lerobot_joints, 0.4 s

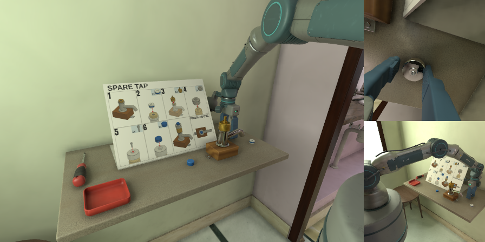R joints 21 75 52 0 54 70, 712 -259 15, -1 1 -100, 100 -3 -1, 55. Torso joints 262. Base. Camera 98 324 381, 82 -46 -36, -48 -88 2
{"j1.pos": 20.9, "j2.pos": 74.6, "j3.pos": 51.8, "j4.pos": 0.4, "j5.pos": 53.7, "j6.pos": 70.5, "grip.pos": 61, "t1.pos": 261.8, "forward.pos": 0.0, "left.pos": 0.0, "turn_left.pos": 0.0}

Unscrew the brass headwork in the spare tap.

{"j1.pos": 21.3, "j2.pos": 65.4, "j3.pos": 59.6, "j4.pos": 0.4, "j5.pos": 55.2, "j6.pos": 70.1, "grip.pos": 57, "t1.pos": 261.9, "forward.pos": 0.0, "left.pos": 0.1, "turn_left.pos": 0.0}
